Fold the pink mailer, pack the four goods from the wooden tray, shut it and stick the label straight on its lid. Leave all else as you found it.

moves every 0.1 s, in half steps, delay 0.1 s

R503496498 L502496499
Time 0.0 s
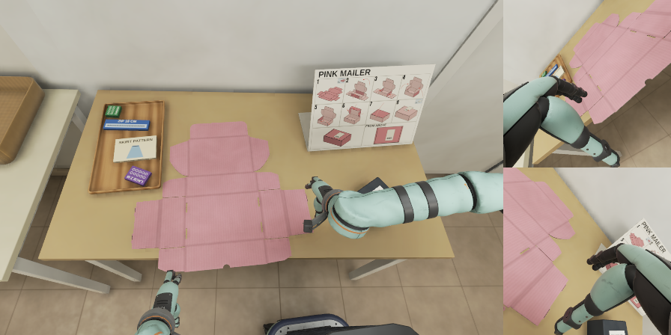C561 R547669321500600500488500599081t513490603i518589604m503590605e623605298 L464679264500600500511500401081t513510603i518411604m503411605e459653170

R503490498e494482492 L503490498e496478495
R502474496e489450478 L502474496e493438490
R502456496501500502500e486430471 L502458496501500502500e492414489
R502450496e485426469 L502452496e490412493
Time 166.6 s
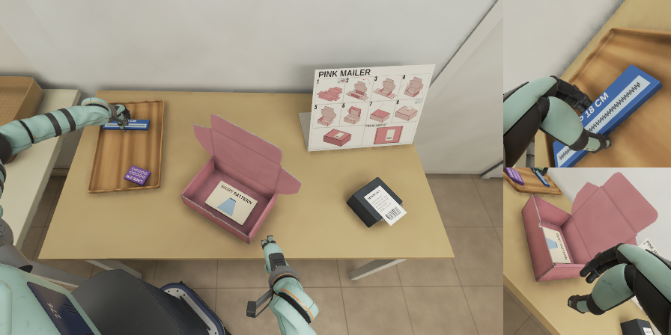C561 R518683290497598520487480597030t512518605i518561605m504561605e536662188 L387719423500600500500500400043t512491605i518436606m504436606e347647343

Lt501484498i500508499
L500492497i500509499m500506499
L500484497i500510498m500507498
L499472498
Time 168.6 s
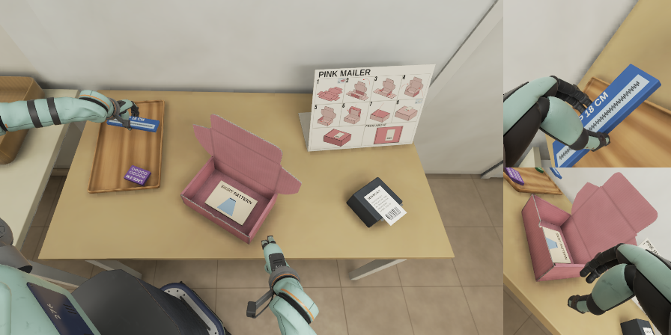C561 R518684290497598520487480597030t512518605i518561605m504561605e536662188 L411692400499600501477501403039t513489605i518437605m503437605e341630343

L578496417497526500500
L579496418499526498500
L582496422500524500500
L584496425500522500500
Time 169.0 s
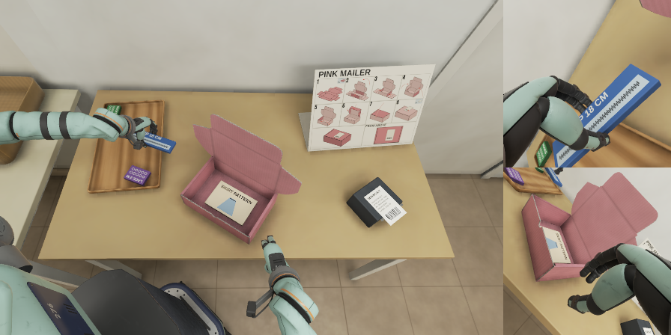C561 R518683290497598520487480597030t512518605i518561605m504561605e536662188 L428692382500600500459500409039t513489605i518437605m503437605e347638346

L589494431499516498500
L591494435499508498500
L593492441499504498500
L595492444
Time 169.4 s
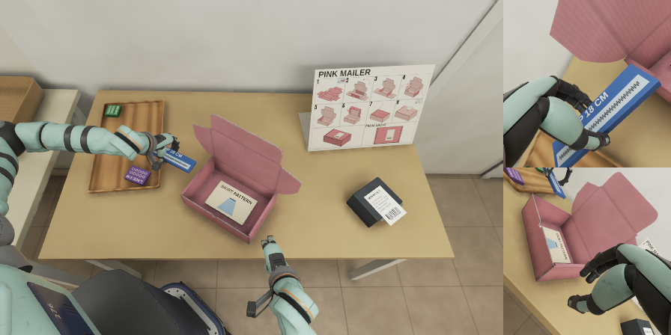C561 R518683290497598520487480597030t512518605i518561605m504561605e536662188 L448692367500600500451500413039t513489605i518437605m503437605e364648350

L596492445500502500500
L596492445500504500500
L596492445
L596492445500504497500
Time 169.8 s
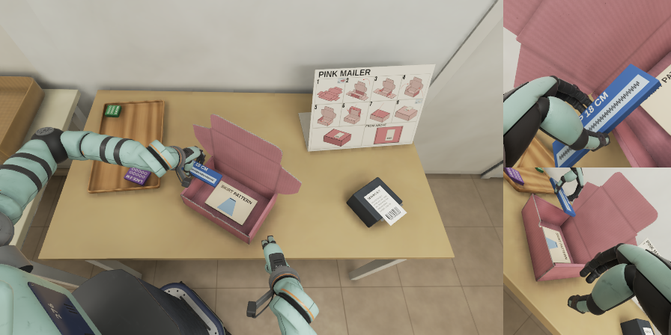C561 R518683290497598520487480597030t512518605i518561605m504561605e536662188 L469691355499600500449500414039t513489605i518437605m503437605e387655350

L593498445
L587508450500504500500
L557532466
L523554484
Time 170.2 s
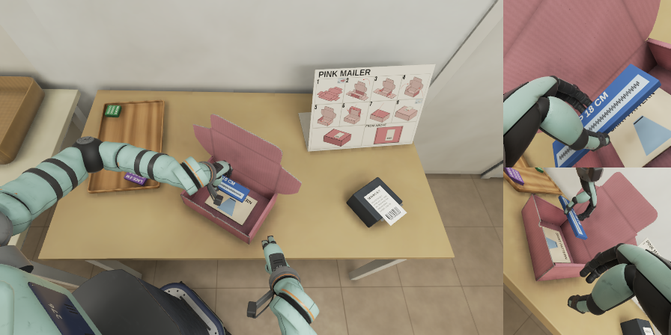C561 R518683289497598520487480597030t512518605i518561605m504561605e536662188 L490692344499600500447500415039t513489605i518437605m503437605e406659345

L502564496e498522487
L496568501t499485498m500505499e495520489
L496568501
L497566500
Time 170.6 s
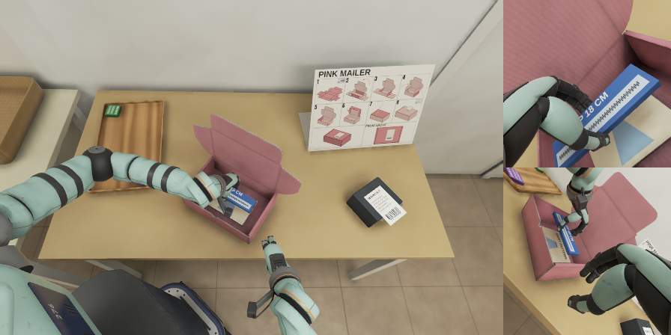C561 R518683289497598520487480597030t512518605i518561605m504561605e536662188 L491707343499600500447500415039t512489605i518437605m503437605e406664342

L498548501
L497530500
L496512498t502485498i499508499
Lt501489499i499506499m500504499
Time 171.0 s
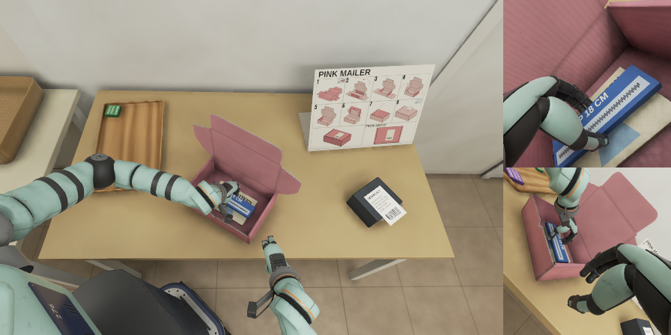C561 R518683289497598520487479597030t512518605i518561605m504561605e536662188 L491717343499600500447500416039t511489605i518437605m503437605e405667340

Lt500496500i500502500m500502500
Lt499501500i501500500m500499500
Lt500501500i501499500m500499500
Lt500501500i500498500m500498500
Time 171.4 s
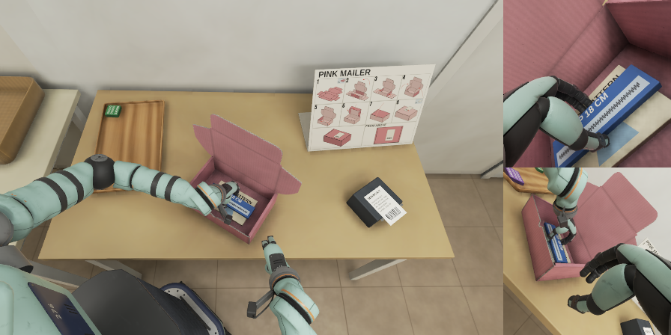C561 R518683289497598520487480597030t512518605i518561605m504561605e536662188 L491717343500600500446500416043t511491605i518436605m503436606e405667340

Lt500502500i500498500m500497500
Lt500505500i500493500m500493500
Lt501505500i500493500m500493500
Lt501502500
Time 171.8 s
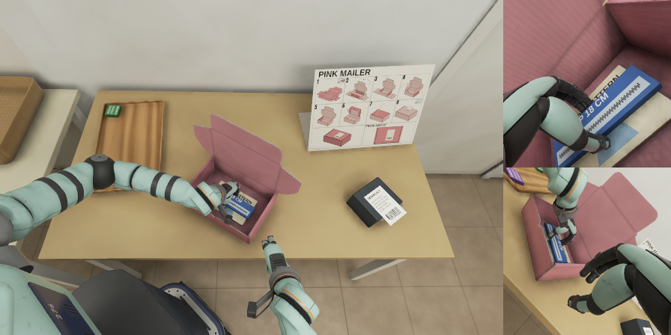C561 R518683289497598520487479597030t512518605i518561605m504561605e536662188 L491717343500600500446500416051t511494605i518431606m503430606e405667340

hold
hold
Li500499500
Lt500499500
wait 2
L500452500
L500408500e505468521
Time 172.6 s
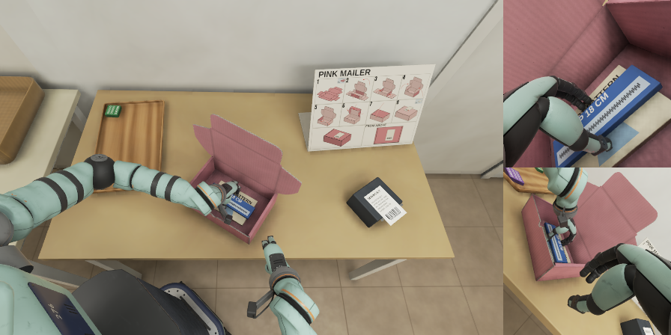C561 R518683289497598520487480597030t512518605i518561605m504561605e536662188 L491716343500600500447500416055t512495605i518427605m503427605e405666341

L497392500e508460524
L490396503t500503500i500496500m500496500e504462522
L464418516500498500500t500506500i500494500m500494500e477468526
L436442531
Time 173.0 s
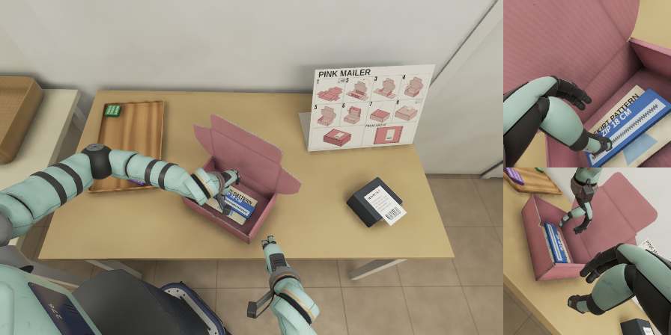C561 R518683289497598520487479597030t512518605i518561605m504561605e536662188 L490694344500600500447500415058t512496605i518425606m503425606e404658346

L416472541500498500500
L405492546500496500500
L402502549
L403502547500496503500
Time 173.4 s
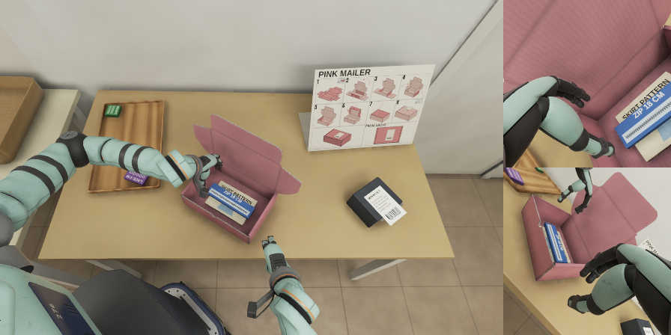C561 R518683290497598520487479597030t512518605i518561605m504561605e536662188 L471689353501600500448501414066t512500605i518421606m503421605e383654351

L405502546
L407502545
L404504542500498500500
L404506537500496500500
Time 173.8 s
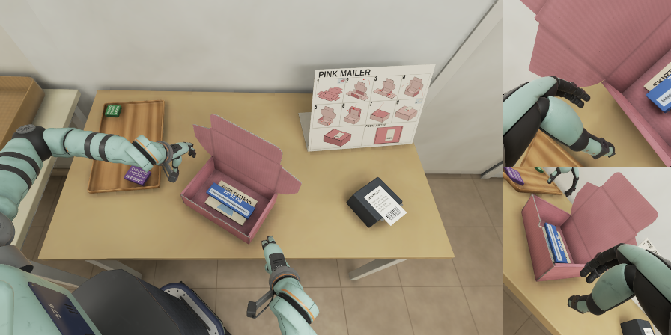C561 R518683290497598520487479597030t512518605i518561605m504561605e536662188 L451690364500600500450500414067t512501605i518421606m503421605e361647349

L401512530500494500500
L400518518501492502500
L400526505501490502500
L400530495500486500500
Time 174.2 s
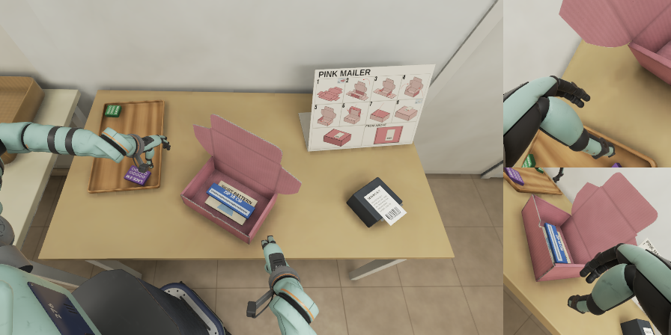C561 R518683290497598520487480597030t512518605i518561605m504561605e536662188 L429694370500600500454501411067t512501605i518421605m503421605e342637343

L403534486498484501500
L412534480498486501500
L448520486500492500500
L484504494
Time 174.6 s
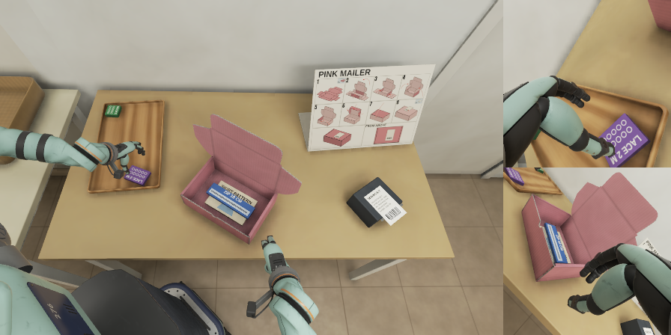C561 R518683290497598520487480597030t512518605i518561605m504561605e536662188 L409702367500600500463500407067t512501605i518421605m503421605e332627337

L499498498
hold
hold
hold
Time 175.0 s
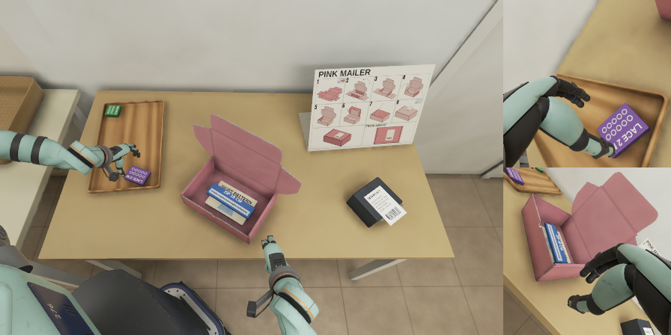C561 R518683290497598520487480597030t512518605i518561605m504561605e536662188 L408702367500600500464500407067t512501605i518421605m503421605e332627336

L491530501
L486562505501498502500
L490562503
L496548501500500500500e505540496
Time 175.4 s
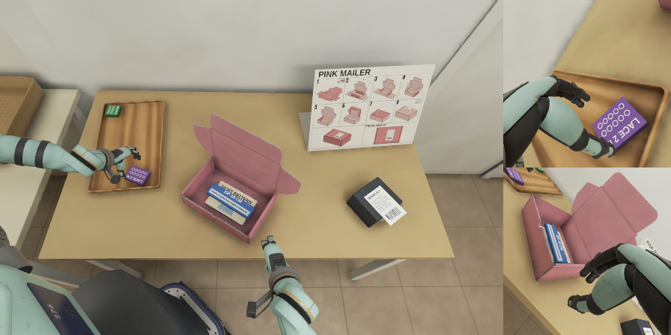C561 R518683290497598520487480597030t512518605i518561605m504561605e536662188 L407711368500600500464500407067t512501605i518421605m503421605e332636335

L499538498e506530498
L500528497
L500514497
Lt500498500i500502500m500503500
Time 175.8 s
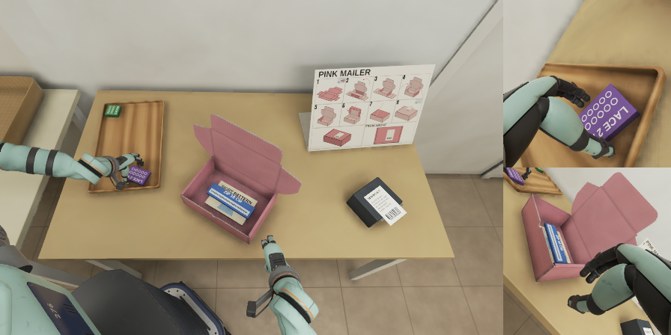C561 R518683290497598520487480597030t512518605i518561605m504561605e536662188 L406719368500600500464500407067t512501605i518421605m503421605e332641335

Lt500496500i500504500m500505500
Li500504500
Lt500496500i500504500m500505500
Lt500496500i500504500m500505500
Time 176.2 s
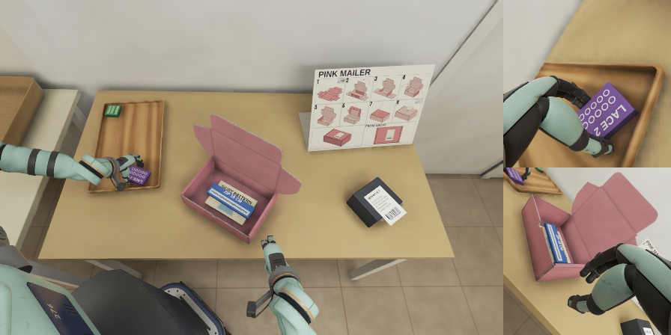C561 R518683290497598520487480597030t512518605i518561605m504561605e536662188 L406719368500600500464500407059t512497605i518425605m503426605e332641335

Li500505500m500505500
Lt500497500i500504500m500505500
Lt500501500i500505500m500500499
Li500501500m500499500
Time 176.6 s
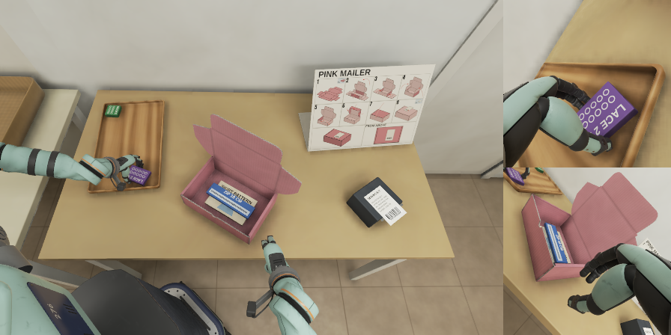C561 R518683290497598520487480597030t512518605i518561605m504561605e536662188 L406719368500600500464500407053t513495605i518430605m503430606e332641335

Lt500495500i500502500m500502500
Lt501488500i499505500m500504500
Lt501484499i499508499m500506499
Lt501486499
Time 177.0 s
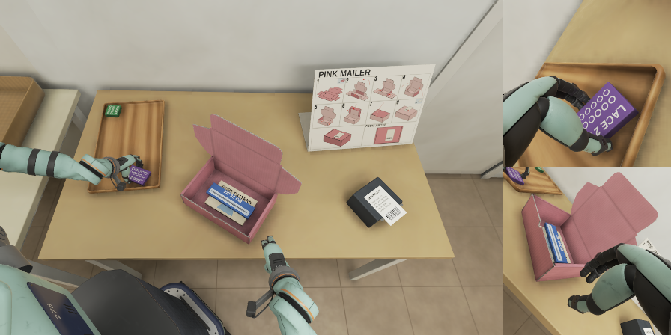C561 R518683290497598520487480597030t512518605i518561605m504561605e536662188 L406719368500600500464500407051t513494605i518431606m503430605e332641335

L500488497t500486499i500509499m500507499
L500478497
L499466498
L499454498
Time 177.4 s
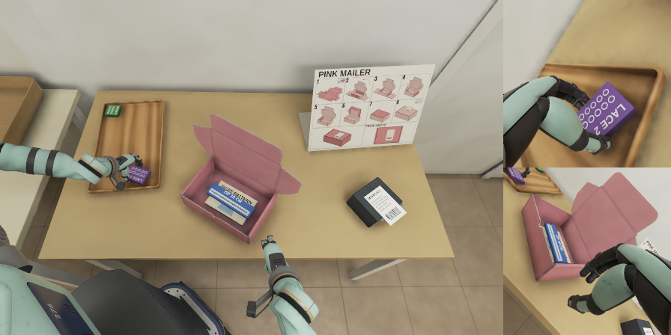C561 R518683290497598520487480597030t512518605i518561605m504561605e536662188 L407717368500600500464500407050t513494605i518431605m503431605e332638335

L500448497
L500446497
L499466498
L499488498
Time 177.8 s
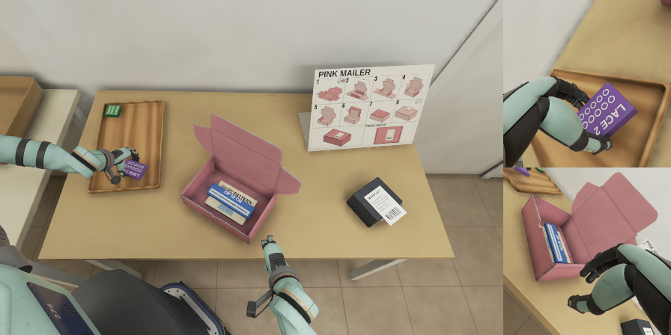C561 R518683290497598520487480597030t512518605i518561605m504561605e536662188 L407706368500600500464500407050t513494605i518431605m503431605e332629336

hold
hold
L524456505500502500500
L551420510500506500500
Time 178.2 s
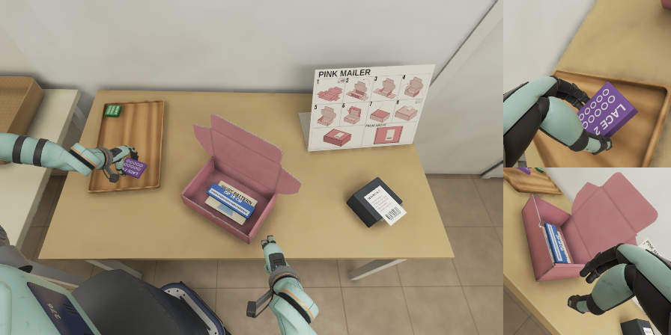C561 R518683290497598520487480597030t512518605i518561605m504561605e536662188 L409702368500600500464500407050t513494605i518431605m503431605e332628337

L577430514500512500500
L597456514500518500500
L606478507500520500500
L608490496502518499500
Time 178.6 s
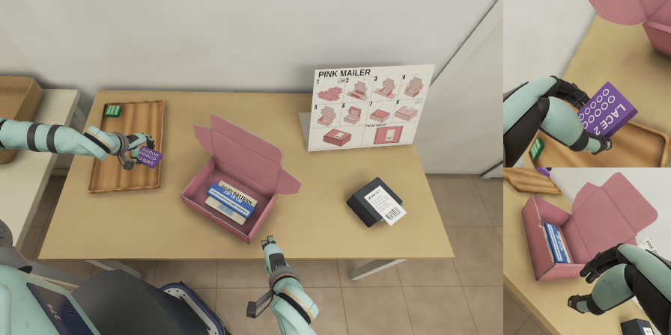C561 R518683290497598520487480597030t512518605i518561605m504561605e536662188 L428692371499600500453499412050t513494605i518431605m503431605e344637344

L608494479502512499500
L606494463
L601492452
L599492446
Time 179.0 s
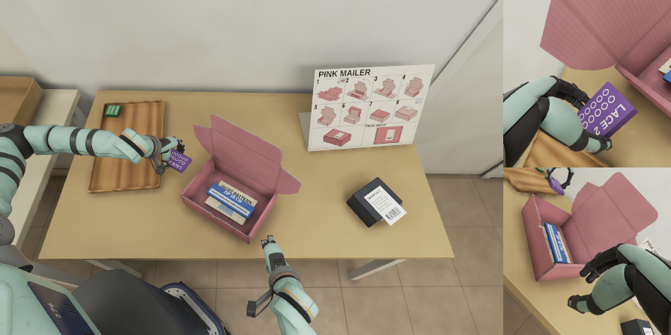C561 R518683290497598520487480597030t512518605i518561605m504561605e536662188 L452691365499600500448500414050t513494605i518431605m503431605e365650350

L598494444
L597494443499502498500
L595492444
L595492444
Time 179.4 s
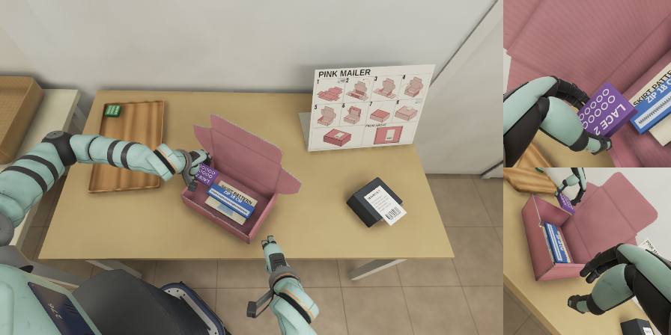C561 R518683290497598520487480597030t512518605i518561605m504561605e536662188 L474691352499600500448499415050t513494605i518431605m503431605e389657349

L595492444502502499500
L592496446e599500473
L576516455e578504471
L554538469e551514471
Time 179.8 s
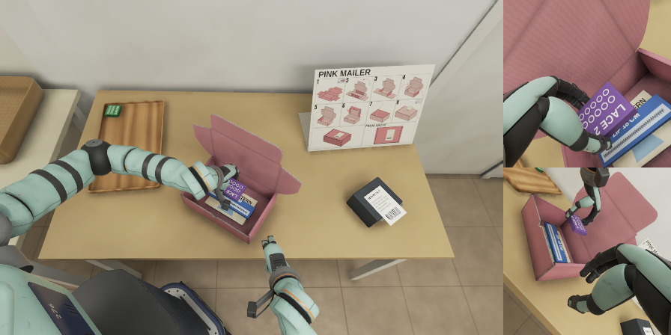C561 R518683289497598520487480597030t512518605i518561605m504561605e536662188 L494692341499600500447500415050t513494605i518431605m503431605e411658343

L526556484e521522478
L505566496e499524486
L496570501
L496566501
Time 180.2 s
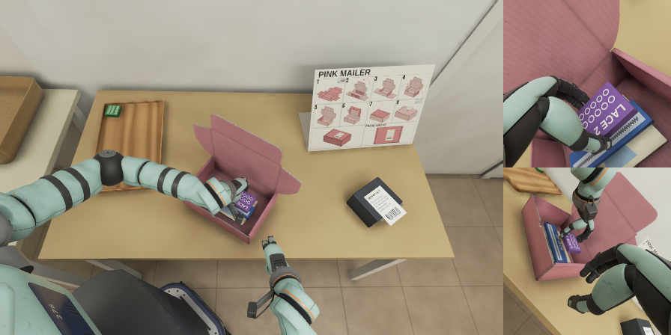C561 R518683289497598520487480597030t512518605i518561605m504561605e536662188 L498706339499600500447500415050t513494605i518431605m503431605e413663339

L496548501
L496530501
L497514500
Lt499489499i500507499m501504499
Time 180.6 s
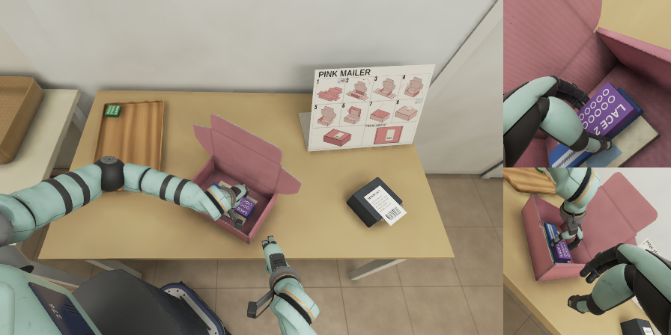C561 R518683289497598520487479597030t512518605i518561605m504561605e536662188 L498714339500600500447500415050t513494605i518431605m503431605e413666337

Lt500496500i500502500m500502500
Lt500501500i500499500m500499500
Li500498500
Lt500501500i500498500m500498500
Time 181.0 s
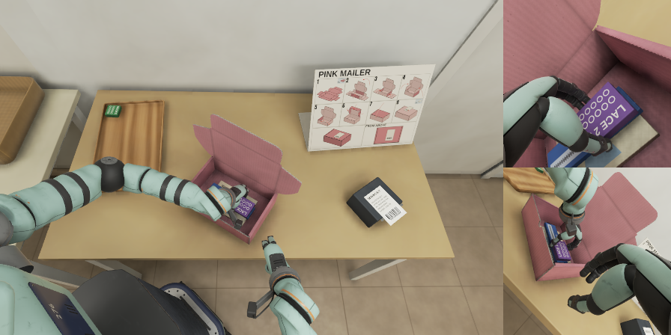C561 R518683289497598520487479597030t512518605i518561605m504561605e536662188 L498714339500600500447500415054t512496605i518429605m503429605e412666337

Lt500502500i500497500m500497500
Lt500506500i500493500m500493500
Lt500505500m500493500
Lt500502500
hold
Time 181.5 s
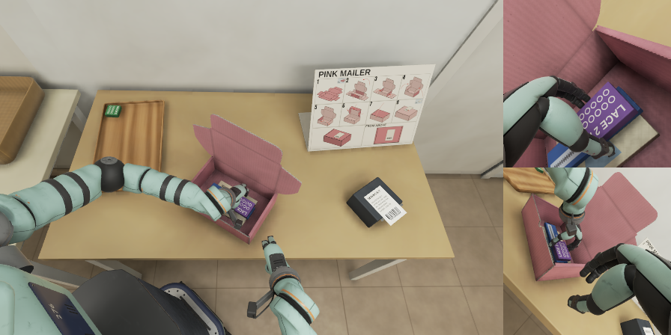C561 R518683289497598520487479597030t512518605i518561605m504561605e536662188 L498714339500600500447500415066t512500605i518422605m503422605e412666337

hold
hold
L499450498
L497402500t500498500i500501500m500502500e505466521
L489388505t501496501i500503501m500501500
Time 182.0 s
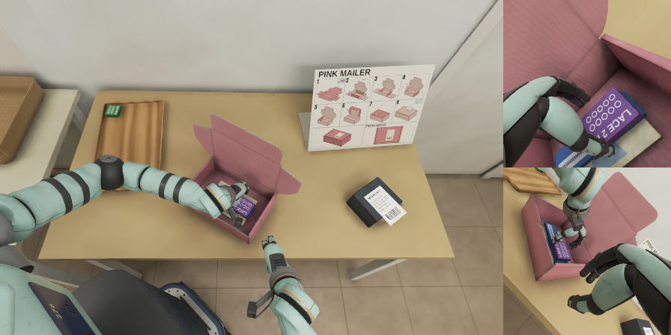C561 R518683289497598520487479597030t512518605i518561605m504561605e536662188 L498704339500600500447500415065t512500605i518422605m503422605e413663340

L475396510t500498500i500501500m500501500
L445430527500496500500t500496500i500503500m500501500
L416466544500494500500t500492500i500506500m500503500
L400490550500492500500t500501500i500499500m500501500
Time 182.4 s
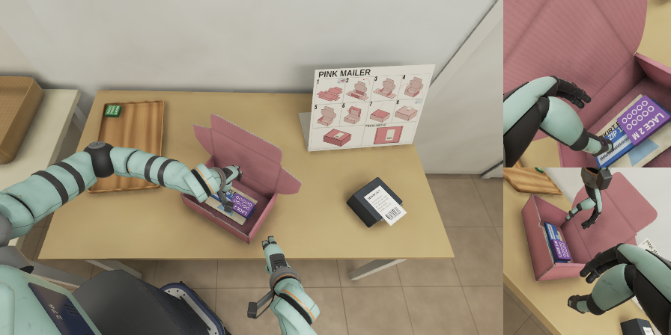C561 R518684289497598520487479597030t512518605i518561605m504561605e536662188 L487689345500600500449501414057t513495605i518426606m503424605e404658346

L397500552498492501500
L397502552500492503500m500499500e398482519
L399502551501492502500e396476513
L400502550500492500500
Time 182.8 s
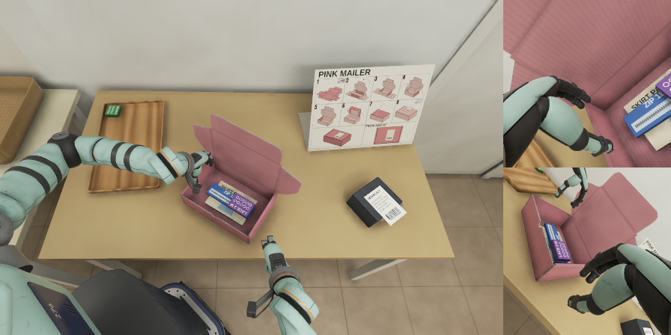C561 R518683290497598520487479597030t512518605i518561605m504561605e536662188 L465690356500600500454501411061t512497605i518424606m503424605e381655350

L400502550498492501500
L400502552500492503500
L401502554501492502500
L405504556500492500500
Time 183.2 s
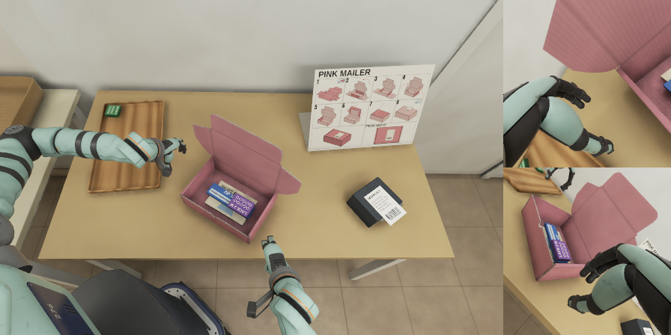C561 R518683290497598520487479597030t512518605i518561605m504561605e536662188 L443691368500600500459500409061t512497605i518424606m503424605e358647349

L407506559500492500500
L411506564501490502500
L416508568501488502500
L418510571500486500500
